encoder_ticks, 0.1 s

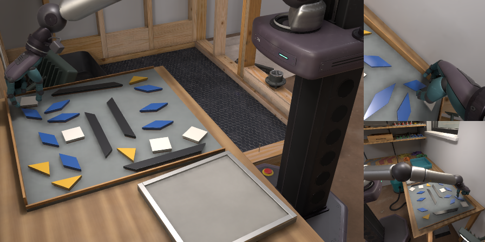R joints 34 82 45 39 -32 36 -25, 786 -198 61, 0 0 -100, 99 15 0, 27, tips 15 18 124, 15 76 126, 6 43 74, -10 40 66, -21 39 60. Torso joints 692. Base. Camera 794 858 650, -34 -75 -57, -91 41 0
2436,2980,2556,2491,1683,2453,1765,27,15,18,124,15,76,126,6,43,74,-10,40,66,-21,39,60,692,0,0,2048

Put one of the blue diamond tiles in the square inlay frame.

2433,2985,2556,2485,1683,2453,1763,27,15,18,124,15,76,125,6,43,75,-10,40,66,-21,39,59,692,0,0,2048
